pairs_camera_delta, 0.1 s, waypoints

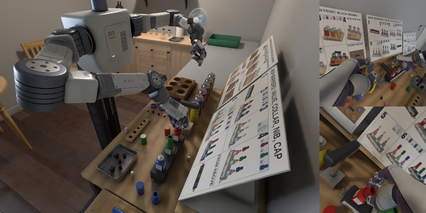R 77 80 682, 4 81 59, 94 17 -30, 12, tips 15 33 124, 24 60 126, 6 60 125, -10 43 56, -22 42 51. L 160 -228 834, -56 83 -3, -68 -43 59, 0, tips 33 -78 95, 28 -110 121, 5 -40 64, -9 -38 59, -22 -37 55. Base. Camera 601, -1 -80 -60

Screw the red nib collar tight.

R: position x=+1 y=+0 z=+1 rotation rx=-0.3 ry=+15.2 rz=+11.4 grip=-12 thumb thumb_x=+2 thumb_y=+16 thumb_z=-6 index index_x=-2 index_y=-9 index_z=-3 middle middle_x=+0 middle_y=-8 middle_z=-3 ring ring_x=+0 ring_y=+0 ring_z=+0 little little_x=+1 little_y=+0 little_z=+1 | L: position x=+1 y=+0 z=+0 rotation rx=+0.1 ry=-0.3 rz=-0.8 thumb thumb_x=+0 thumb_y=+0 thumb_z=+0 index index_x=+0 index_y=-1 index_z=-1 middle middle_x=+0 middle_y=+0 middle_z=+0 ring ring_x=+0 ring_y=+0 ring_z=-1 little little_x=+0 little_y=+0 little_z=+0 | base forward=+0 left=+1 turn_left=+0.0
